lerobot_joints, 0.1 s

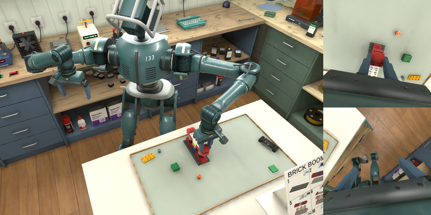R joints 98 57 -64 120 -68 116 -111, 345 -234 286, 0 0 -100, 0 -100 0, 110. L joints 110 73 -114 110 -86 84 69, 408 364 114, 0 0 -100, 55 -83 0, 31. Torso joints 378. Base. Camera 1065 306 958, -71 -15 -68, -18 98 -2
{"right_j1.pos": 98.0, "right_j2.pos": 56.5, "right_j3.pos": -63.8, "right_j4.pos": 119.8, "right_j5.pos": -68.2, "right_j6.pos": 115.6, "right_j7.pos": -110.7, "right_grip.pos": 100, "left_j1.pos": 110.4, "left_j2.pos": 73.3, "left_j3.pos": -113.9, "left_j4.pos": 110.3, "left_j5.pos": -86.4, "left_j6.pos": 83.9, "left_j7.pos": 69.2, "left_grip.pos": 28, "t1.pos": 378.0, "forward.pos": 0.0, "left.pos": 0.0, "turn_left.pos": 0.0}

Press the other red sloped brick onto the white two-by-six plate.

{"right_j1.pos": 98.0, "right_j2.pos": 56.5, "right_j3.pos": -63.8, "right_j4.pos": 119.8, "right_j5.pos": -68.2, "right_j6.pos": 115.5, "right_j7.pos": -110.7, "right_grip.pos": 100, "left_j1.pos": 110.2, "left_j2.pos": 73.4, "left_j3.pos": -113.8, "left_j4.pos": 110.5, "left_j5.pos": -86.5, "left_j6.pos": 83.9, "left_j7.pos": 69.2, "left_grip.pos": 20, "t1.pos": 378.2, "forward.pos": 0.0, "left.pos": 0.0, "turn_left.pos": 0.0}
